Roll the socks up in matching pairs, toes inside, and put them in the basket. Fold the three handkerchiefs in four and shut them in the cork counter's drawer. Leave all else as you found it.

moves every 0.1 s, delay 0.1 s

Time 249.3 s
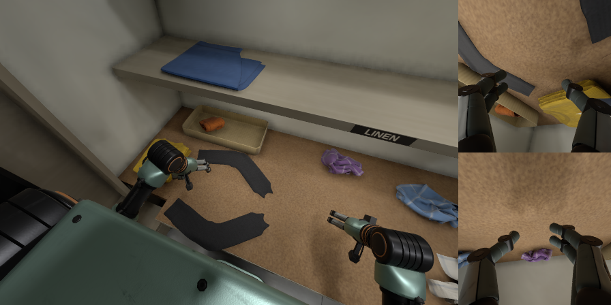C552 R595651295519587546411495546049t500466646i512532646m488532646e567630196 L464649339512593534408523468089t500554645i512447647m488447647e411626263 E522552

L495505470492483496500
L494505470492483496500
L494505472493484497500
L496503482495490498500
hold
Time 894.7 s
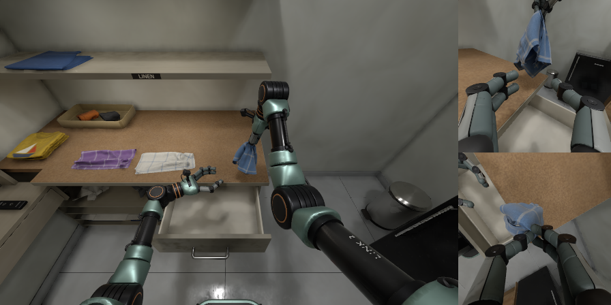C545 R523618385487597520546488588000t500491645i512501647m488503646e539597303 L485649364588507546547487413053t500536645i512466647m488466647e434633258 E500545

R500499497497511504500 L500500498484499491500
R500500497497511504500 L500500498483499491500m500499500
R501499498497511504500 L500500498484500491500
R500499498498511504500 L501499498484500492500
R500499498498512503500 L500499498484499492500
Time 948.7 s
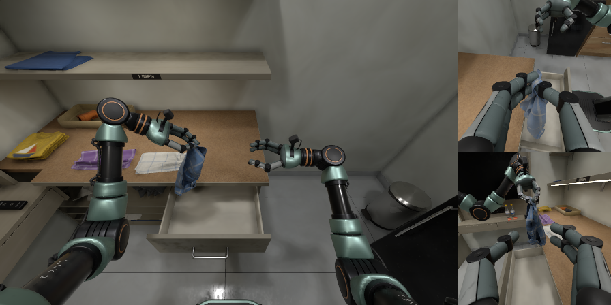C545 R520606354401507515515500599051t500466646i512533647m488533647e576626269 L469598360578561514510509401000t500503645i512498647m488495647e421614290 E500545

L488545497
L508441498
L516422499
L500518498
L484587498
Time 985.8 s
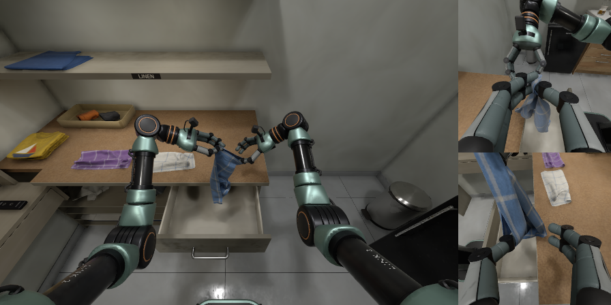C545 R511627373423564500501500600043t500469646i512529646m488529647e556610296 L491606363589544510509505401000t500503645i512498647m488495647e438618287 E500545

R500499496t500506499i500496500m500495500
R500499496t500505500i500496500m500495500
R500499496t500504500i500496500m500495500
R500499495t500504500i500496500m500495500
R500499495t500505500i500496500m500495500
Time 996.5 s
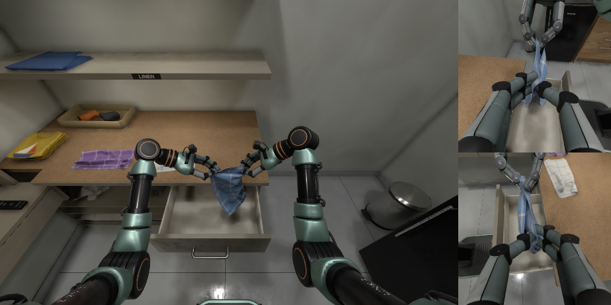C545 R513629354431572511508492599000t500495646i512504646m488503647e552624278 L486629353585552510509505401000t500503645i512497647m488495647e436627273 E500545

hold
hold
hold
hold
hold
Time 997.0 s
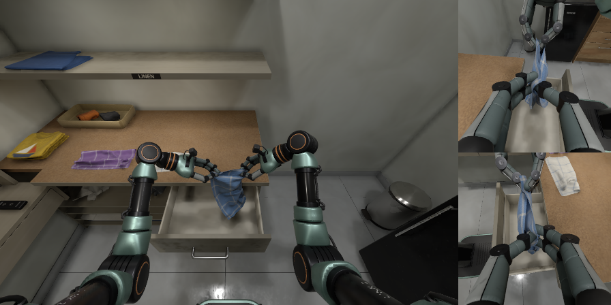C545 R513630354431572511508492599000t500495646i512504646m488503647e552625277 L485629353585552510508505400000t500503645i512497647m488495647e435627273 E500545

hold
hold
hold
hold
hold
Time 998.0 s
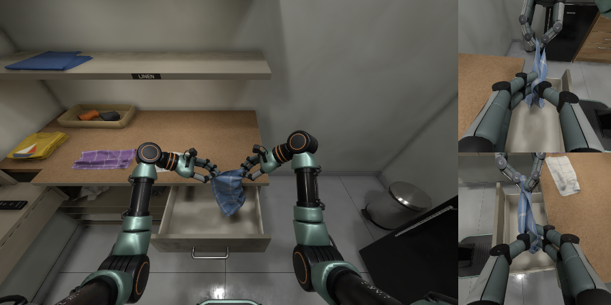C545 R513630354431572511508492599000t500495646i512504646m488503647e552625277 L485629353585552510508505400000t500503645i512497647m488495647e435627273 E500545

hold
hold
hold
hold
hold
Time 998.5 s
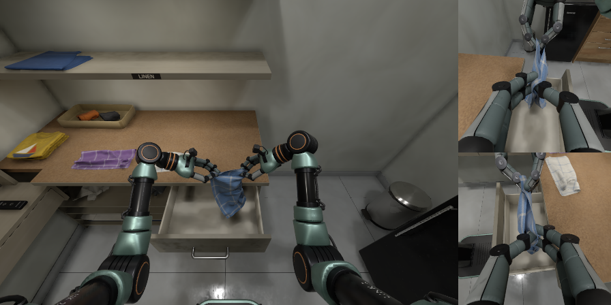C545 R513630354431572511508492599000t500495646i512504646m488503647e552625277 L485629353585552510508505400000t500503645i512497647m488495647e435627273 E500545

hold
hold
hold
hold
hold
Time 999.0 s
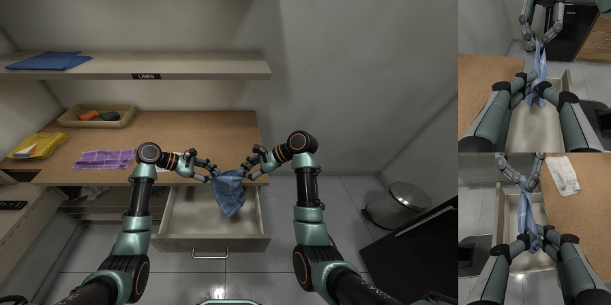C545 R513630354431572511508492599000t500495646i512504646m488503647e552625277 L485629353585552510508505400000t500503645i512497647m488495647e435627273 E500545

hold
hold
hold
R501494501500500502500 L501492501
R501490503500500503500 L501486502500500499500
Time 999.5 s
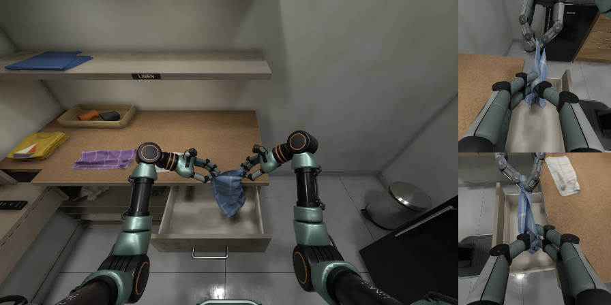C545 R513630354431571511508492599000t500495646i512504646m488503647e552625277 L485629353585552510508505400000t500503645i512497647m488495647e435627273 E500545

R501488504500500503500 L502482503
R501489504500499503500 L502482503500500499500
R501489504499499504500 L502482504500500499500
R501489504499500504500 L502482504501500498500
R501489503500500504500 L502482503
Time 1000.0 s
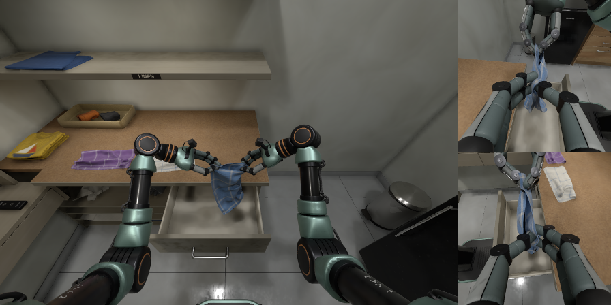C545 R513624357426567510507494600000t500495646i512504646m488503647e555623281 L486621355586551510508505400000t500503645i512497647m488495647e436625277 E500545

R501488503500499503500 L502482503500500498500
R501488503500499503500 L502481503
R501489504500500503500 L502482503500500499500
R500489504500500504500 L502482503500500499500
R500489504500499504500 L502482503500500498500
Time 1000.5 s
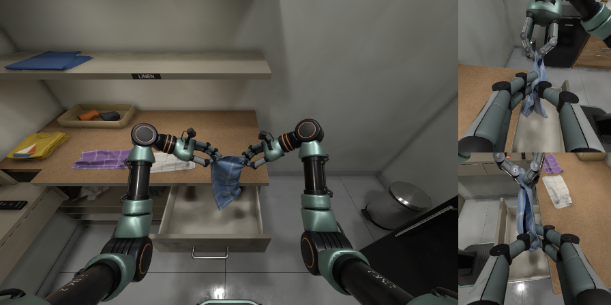C545 R513618360422562509507495600000t500495646i512503646m488503647e559620284 L488611357587548510509505400000t500503645i512497647m488495647e436622282 E500545

R501489503499499504500 L502482503
R501488504499500503500 L502483503500500498500
R501488504500500503500 L502483503
R500489503 L502483502
R499489503500499502500 L503482502
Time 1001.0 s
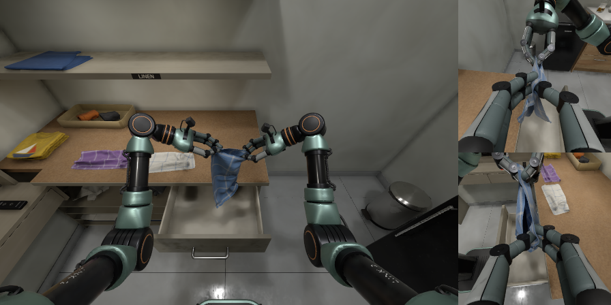C545 R514613362419558508506496600000t500495646i512503646m488503647e560618287 L488603359588546510509504400000t500503645i512497647m488495647e436619286 E500545

R499489503499499502500 L503483502501500499500
R500489503499499502500 L503483503
R500489503500499502500 L503482503500500499500
R499489503500500502500 L503482503
R499489503500500502500 L503483502500500499500
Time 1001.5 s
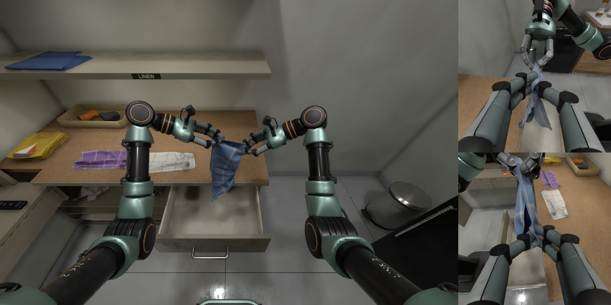C545 R513608364417555506505497600000t500495646i512503646m488503647e561615291 L490594361589545510509505400000t500503645i512497647m488495647e438615291 E500545

R500488503500499502500 L503483502
R500489503500499503500 L502483502
R500489503 L502484503500500499500
R500489503500500502500 L503484502
R499489502499500502500 L503483502
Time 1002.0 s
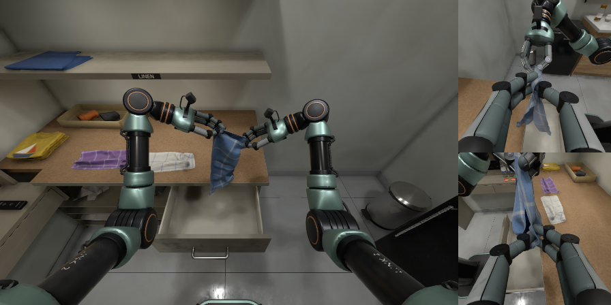C545 R513602366415552505504497600000t500495646i512503645m488503647e562612294 L491586363589544510509504400000t500503645i512497647m488495647e439611295 E500545

R500490502499499502500 L503484502
R500492501 L502489501
L501495500500500499500
hold
hold
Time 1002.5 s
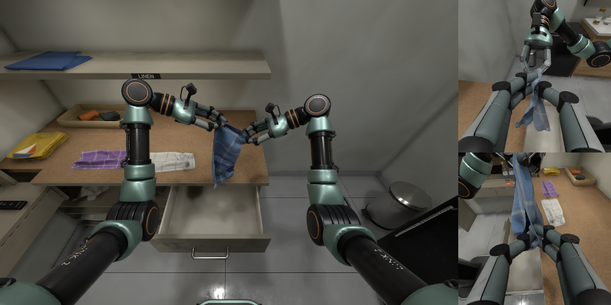C545 R513599367414550504503498600000t500495646i512503645m488502647e562609296 L493581364590544509508504400000t500503645i512497647m488495647e440607298 E500545

L499499498
hold
Rt500525484i500483491
R500499499t500515490i500492495m500489493
Rt500492498i500512500m500511499
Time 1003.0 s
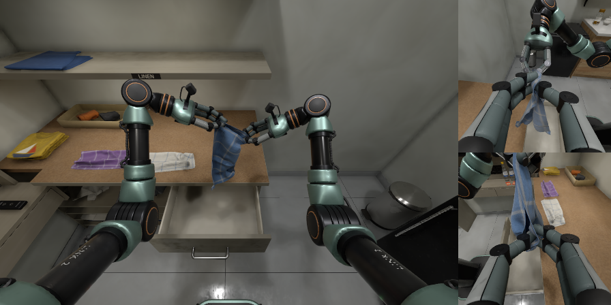C545 R513599367414550504503498600000t500495646i512503645m488503647e562609296 L492581364590543510509504400000t500503645i512497647m488495647e440607298 E500545

R501498500t500476500i500524502m500525500
Rt500475501i500524502m500525500
R501498499t500476501i500522501m500524500
R501498499t500488500i500512500m500513500
hold
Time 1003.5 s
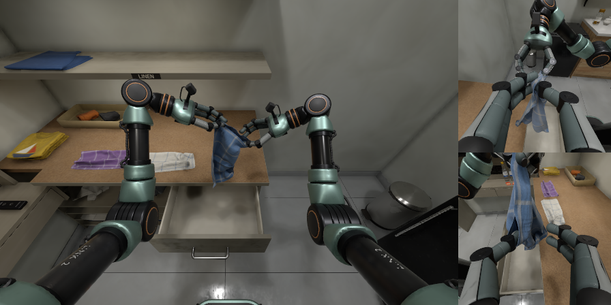C545 R513599368414550504503498600044t500469646i512529647m488529646e562609296 L492581364590543510509504400000t500503645i512497647m488495647e440607298 E500545

R501498499t500499500m500502500
R502497498
R503496498
R504495498
R504495497
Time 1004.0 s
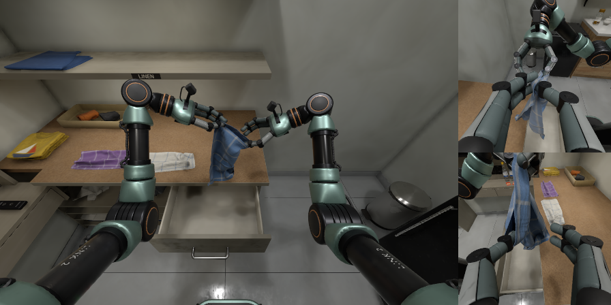C545 R515597367414550504503498600050t500466646i512533647m488533646e564608296 L492581364590543510509504400000t500503645i512497647m488495647e440607298 E500545

R505495497
R505496497
R504496497
R504496497
R504496497
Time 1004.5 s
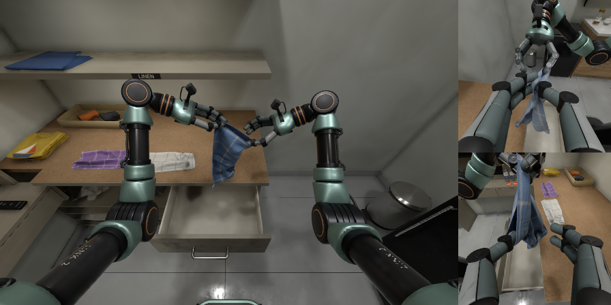C545 R517596367414550504503498600050t500466646i512533647m488533646e566608296 L492581364590543509509504400000t500503645i512497647m488495647e440607298 E500545

R504495497
R504495497
R505496497
R505496497
R505496497
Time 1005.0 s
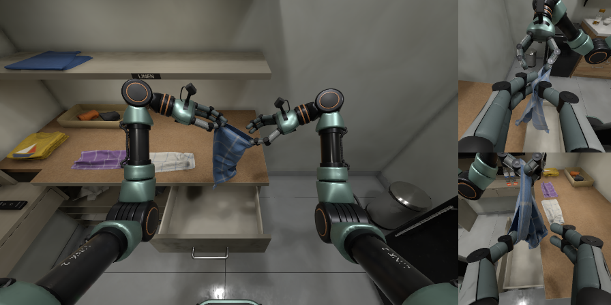C545 R519594366414550504504498600050t500466646i512533647m488533646e568608296 L493581364590543509508504400000t500503645i512497647m488495647e440607298 E500545

R505496497
R504496497t500499500
R503497498
hold
hold
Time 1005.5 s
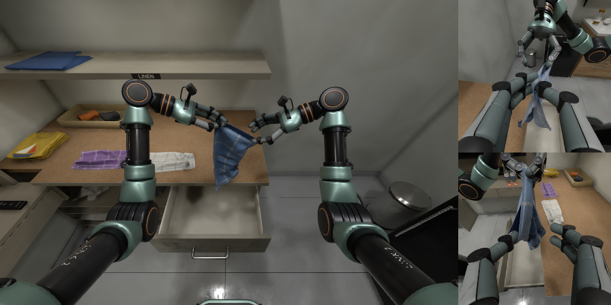C545 R521592365413550504504498600050t500467646i512533647m488533646e569607297 L493581364590543509508504400000t500503645i512497647m488495647e440608298 E500545

hold
hold
Rt500498500
hold
hold
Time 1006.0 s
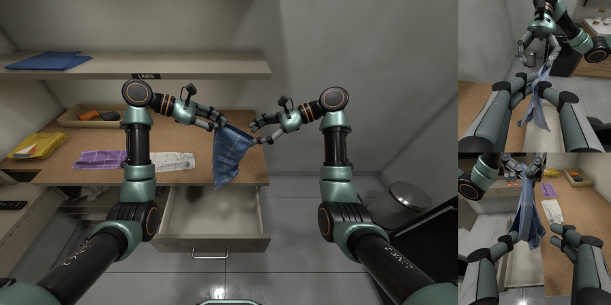C545 R521592365413550504504498600050t500466646i512533647m488533646e569607297 L493581364590543509508504400000t500503645i512497647m488495647e440608298 E500545

hold
hold
hold
R498502499
R496505500
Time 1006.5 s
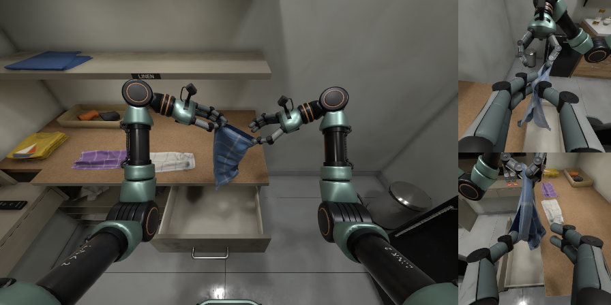C545 R521592365413550504504498600050t500466646i512533647m488533646e569607297 L493581364590543509508504400000t500503645i512497647m488495647e440608298 E500545

R495507501t500498499
R494507501
R494507501
R495506501
R495506501t500500501
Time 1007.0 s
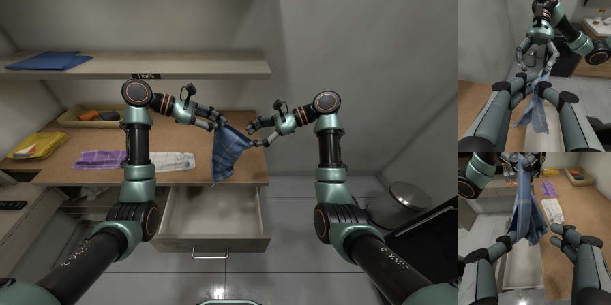C545 R518596367414550504503499600052t500465645i512533647m488533646e567608296 L493581364590543509509504400000t500503645i512497647m488495647e440607298 E500545

R495506501
R494506501t500501501
R494506501
R494506501t500501500
R495506501
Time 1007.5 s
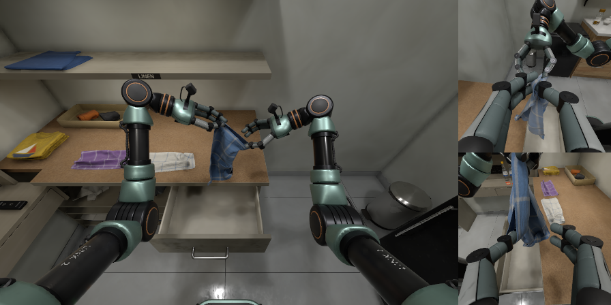C545 R514600368414550504503498600051t500465646i512533647m488533646e563609296 L492581364590543510509504400000t500503645i512497647m488495647e440607298 E500545

R495506501
R495506501
R495504500
R495502499
R495502499
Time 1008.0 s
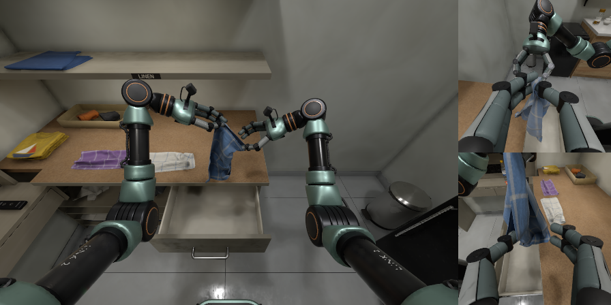C545 R512603369414550504503498600050t500466646i512533647m488533646e561610295 L493581364590543510509504400000t500503645i512497647m488495647e440607298 E500545

R495502499
R495501499
R494501498
R494501498
R495501499
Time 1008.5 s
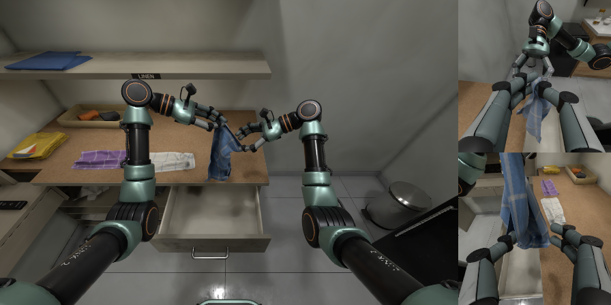C545 R509605369414550504503498600050t500466646i512533647m488533646e559610295 L492581364590543510509504400000t500503645i512497647m488495647e440607298 E500545

R495501499
R496501499
R499498498
R504494497
R507492497
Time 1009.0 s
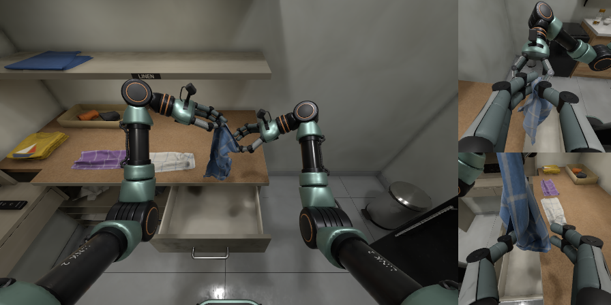C545 R508605369414550504503498600050t500466646i512533647m488533646e558611295 L492581364590543510509504400000t500503645i512497647m488495647e440607298 E500545

R507491497
R506492497
R506492498
R507492498
R507492497
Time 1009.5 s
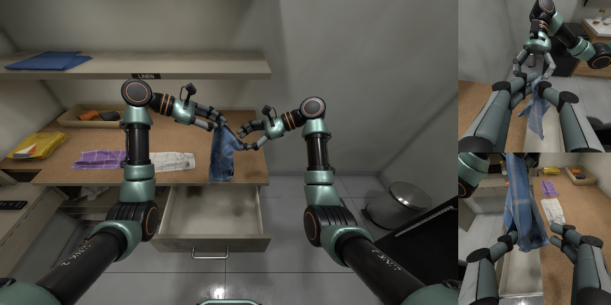C545 R512601368414550504503498600050t500466646i512533647m488533646e561610296 L492581364590543510509504400000t500503645i512497647m488495647e440607298 E500545

R506493497
R506492497
R506492497
R507492497
R507492498
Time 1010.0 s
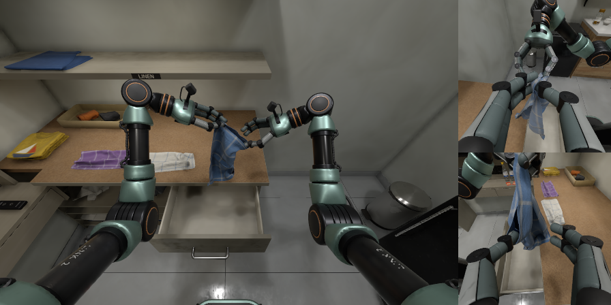C545 R515598367414550504503498600050t500466646i512533647m488533646e563609296 L492581364590543510509504400000t500503645i512497647m488495647e440607298 E500545

R507493498
R508499497501501503500
R509505496501501505500
R510508495500501506500
R511509495500501506500
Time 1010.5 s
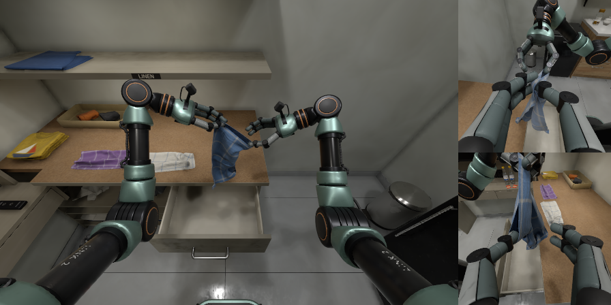C545 R519597366411546505504498600050t500466646i512533647m488533646e568610295 L493581364590543509508504400000t500503645i512497647m488495647e440607298 E500545

R512511495500501505500
R513512495500501505500
R514512495500500505500t500497500 L496496500501499500500
R515514495501500504500t500496500
R517516494501500504500
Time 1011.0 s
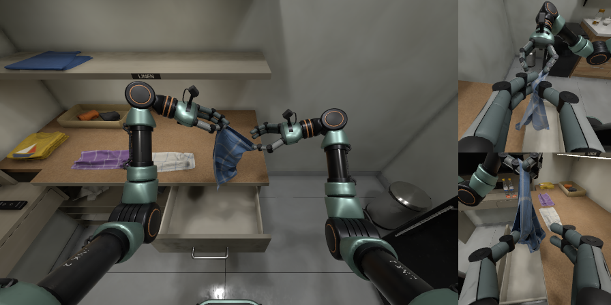C545 R522600365406534509509498600047t500469646i512533647m488533646e574615288 L494583364590543509508503400000t500503646i512498647m488496648e441608298 E500545

R517518494501500504500t500495499
R514523494501499503500t500494499 Lm500522488
R510528494501498503500 Lt500474483
R508532494500498503500t500494499 Lt500473483i500519489
R509534494501498502500 Lm500522487
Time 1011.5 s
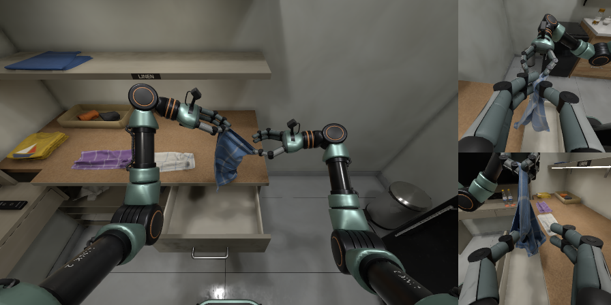C545 R523606364403522512512499599049t500467646i512533647m488533646e576619282 L495584364589544508508502400000t500505647i512499647m488497648e442609297 E500545

R509535494501498502500 Lt500471482
R499520497502499505500t500501500
R495519497501500506500t500503500
R495519497501500506500
R496519497501501506500t500502500
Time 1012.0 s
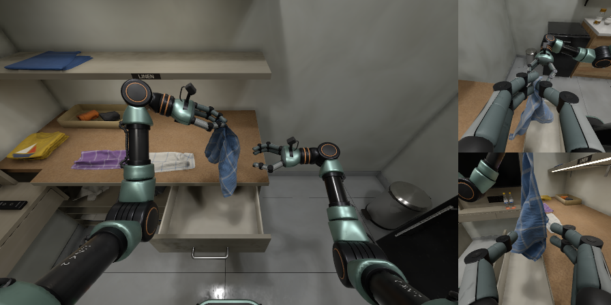C545 R525619363402515512512499599052t500464645i512533647m488533646e576622277 L492581364589544510509504401000t500505646i512499647m488498647e439608298 E500545

R496519497501501506500
R496519497501501506500
R496517498501501505500
R498512498500501503500
R499503499
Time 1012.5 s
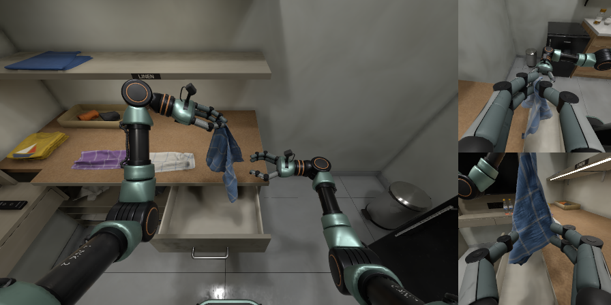C545 R523630362401504514514499599051t500465645i512533647m488533646e574624274 L492581364589543510509504401000t500505646i512499647m488498647e440608298 E500545

hold
hold
hold
hold
R498507498500500503500
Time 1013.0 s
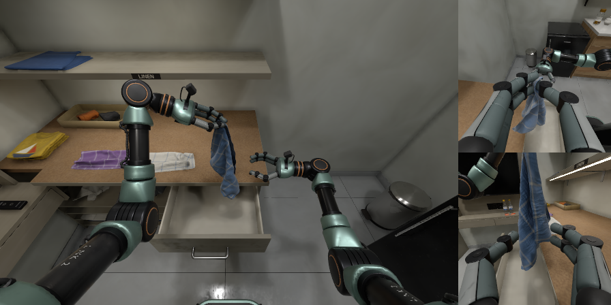C545 R523630362401504514514499599051t500465645i512533647m488533646e573624275 L492581364589543510509504401000t500505646i512499647m488498647e440608298 E500545

R497514498500501505500
R498512498
hold
hold
hold
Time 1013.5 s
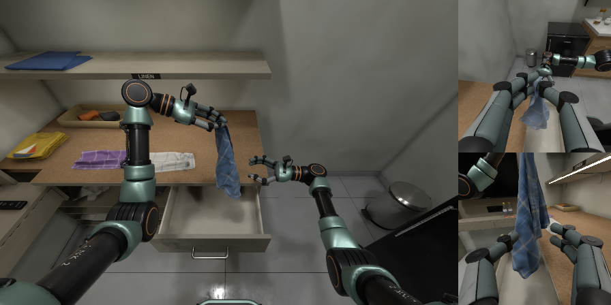C545 R522634362401500515515500599051t500465645i512533647m488533646e572625274 L492581364589543510509504401000t500505646i512499647m488498647e440608298 E500545

hold
hold
hold
hold
hold
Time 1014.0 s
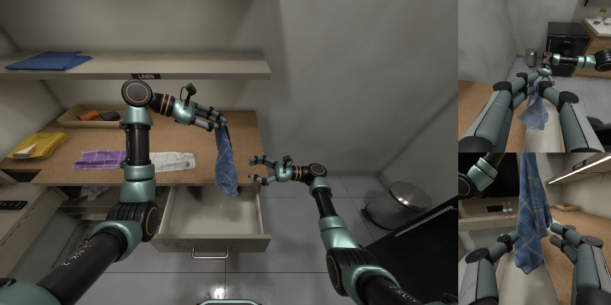C545 R522634362401500515515500599051t500465645i512533647m488533646e572625274 L492581364589543510509504401000t500505646i512499647m488498647e440608298 E500545

hold
hold
hold
hold
hold
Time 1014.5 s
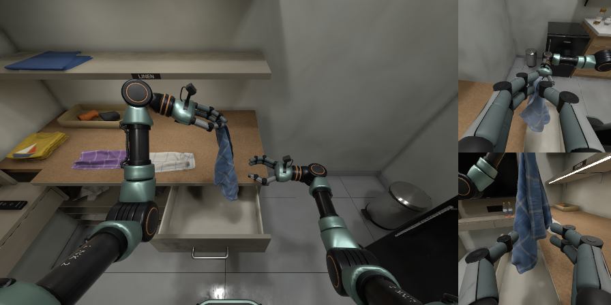C545 R522634362401500515515500599051t500465645i512533647m488533646e572625274 L492581364589543510509504401000t500505646i512499647m488498647e440608298 E500545

hold
hold
hold
hold
hold
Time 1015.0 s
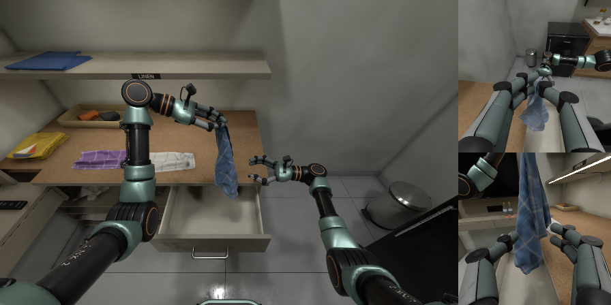C545 R522634362401500515515500599051t500465645i512533647m488533646e572625274 L492581364589543510509504401000t500505646i512499647m488498647e440608298 E500545

hold
hold
hold
hold
hold
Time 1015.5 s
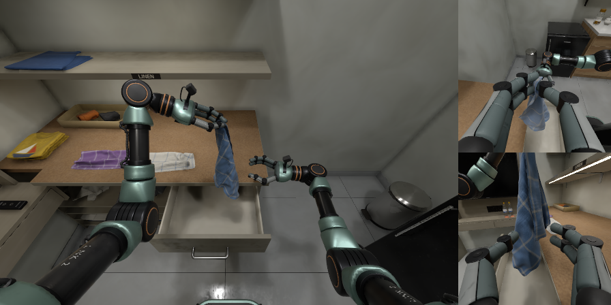C545 R522634362401500515515500599051t500465645i512533647m488533646e572625274 L492581364589543510509504401000t500505646i512499647m488498647e440608298 E500545

hold
hold
hold
hold
hold
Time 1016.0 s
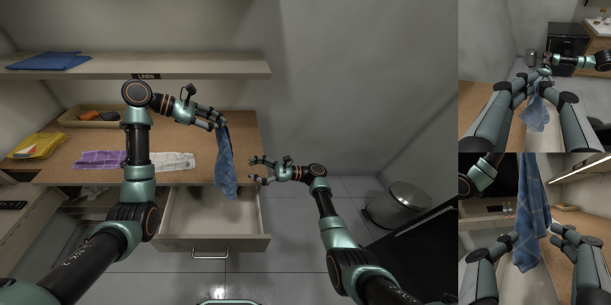C545 R522634362401500515515500599051t500465645i512533647m488533646e572625274 L492581364589543510509504401000t500505646i512499647m488498647e440608298 E500545

hold
hold
hold
hold
hold
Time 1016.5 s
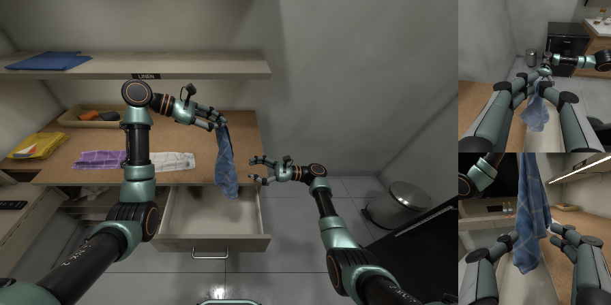C545 R522634362401500515515500599051t500465645i512533647m488533646e572625274 L492581364589543510509504401000t500505646i512499647m488498647e440608298 E500545

hold
hold
hold
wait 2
R499499499i500499500m500499500 L500498499
R498499500501502502500t500502500i500498500 L500495501500498500500
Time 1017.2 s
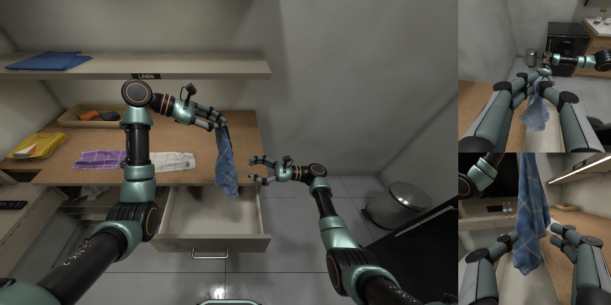C545 R522634362401500515515500599051t500465645i512533647m488533646e572625274 L492581364589543510509504401000t500505646i512499647m488498647e440608298 E500545

R497500502502505504500t500508499i500494499m500494499 L501492503500497499500
R497500502503507505500t500502500i500498500m500498500 L501490505500496499500
R497500503503507505500t500508499i500493499m500493499 L501490505500495499500
R497500503502506506500t500499501i500501501m500500501 L501490505500495499500
R497500503502506506500 L502491505500496499500
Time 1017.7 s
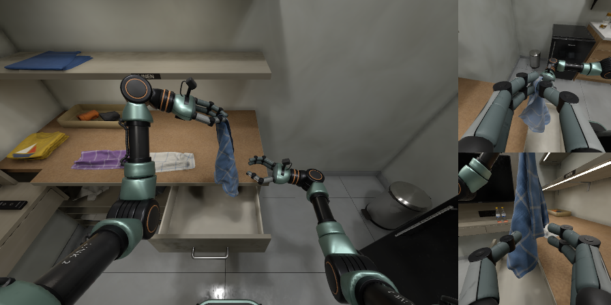C545 R521634364403491524525498597038t500472645i512527646m488528646e571627271 L493577368589542516516504401000t500505646i512498647m488498647e440606300 E500545

R496500503502507505500 L501491505500496499500
R496500503502507505500i500501500 L501491505500495499500
R497500503502506505500 L501490504501495499500
R497501503502506505500 L502489504500495499500
R497500503502507505500 L502490505500496499500
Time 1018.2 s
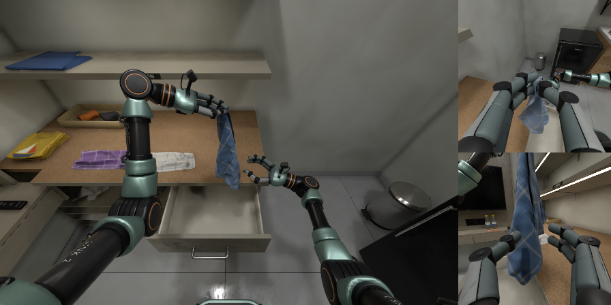C545 R519635367408481535536497593043t500469646i512530647m488529647e568628268 L494572371588541524524503403000t500505646i512498647m488498647e442604301 E500545

R496500503503507505500 L502490505500496499500
R497500503503506505500 L501491505500495499500
R497500503502506505500 L501490504500495499500
R496500502502507505500 L501490505500496499500
R496500503502507505500 L502490505500496499500
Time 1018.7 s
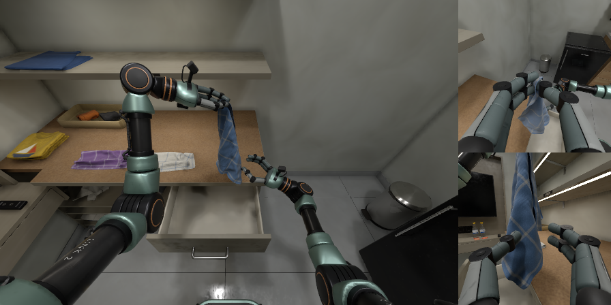C545 R518635369414472543546497589043t500469646i512530647m488529647e565629267 L495568374587540530531503405000t500505646i512498647m488498647e443603302 E500545

R497500503502506505500 L502491504500495499500
R497499503502506505500 L502491504500495499500
R496500503502506505500 L501491505500496499500
R496500503502507505500 L501490505500496499500
R496500504503507505500 L501490505500495499500
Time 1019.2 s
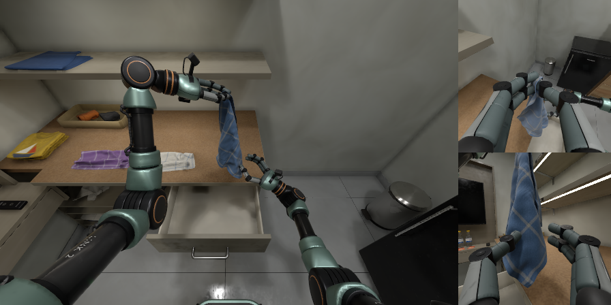C545 R516635371423463552556499583043t500469646i512530647m488529647e560630265 L496564377585539536538502408000t500505646i512498647m488498647e445601303 E500545

R497500503502506505500 L501491504500495499500
R498499501501504503500 L501494502
L501497500
hold
hold
